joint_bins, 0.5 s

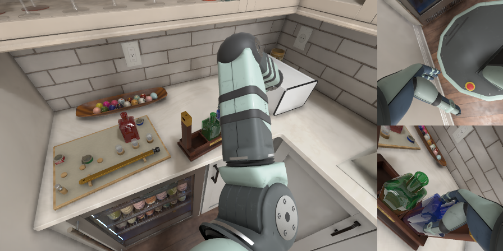R joints 135 36 -76 94 -61 1 -27, 323 -629 1052, -2 -2 -100, 95 -31 -1, 66, tips 13 2 105, 18 80 105, 3 81 105, -11 81 103. L joints 16 -2 -2 34 1 18 3, 27 188 481, -61 0 -79, -79 0 61, 81, tips 13 10 103, 18 -89 104, 3 -89 105, -11 -90 102. Torso joints 827. Base. Head -52 45. Camera 103 -68 1562, 43 -55 -71, -79 -61 0

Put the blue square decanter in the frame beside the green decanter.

127 129 129 129 128 129 127 162 127 128 128 128 128 128 128 128 128 128 128 128 128 128 128 128 128 128 128 255 128 128 128 128 128 128 128 128 128 128 128 128 128 128 128 128 128 128
